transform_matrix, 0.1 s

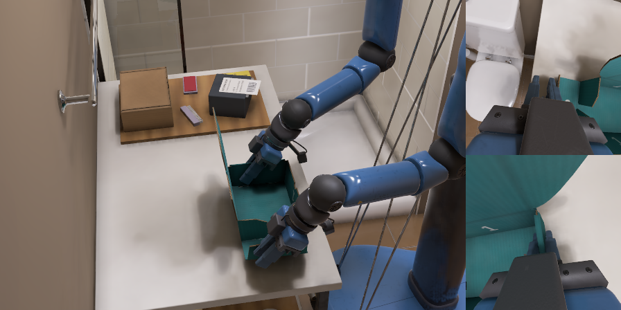R 487 -89 883, 59 -5 -80, -17 -98 -7, 13. L 552 238 942, 58 -13 -81, -17 -98 3, 19. Base. Camera 866 1162 2057, -20 -74 -64, -96 29 -3
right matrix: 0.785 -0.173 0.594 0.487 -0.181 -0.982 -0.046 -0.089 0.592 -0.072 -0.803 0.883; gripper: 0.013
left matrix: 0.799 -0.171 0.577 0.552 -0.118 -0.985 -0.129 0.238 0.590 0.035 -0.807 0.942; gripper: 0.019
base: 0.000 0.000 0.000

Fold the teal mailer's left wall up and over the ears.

right matrix: 0.794 -0.174 0.583 0.488 -0.152 -0.985 -0.087 -0.086 0.589 -0.020 -0.808 0.880; gripper: 0.000
left matrix: 0.803 -0.171 0.570 0.549 -0.086 -0.981 -0.174 0.216 0.589 0.091 -0.803 0.958; gripper: 0.053
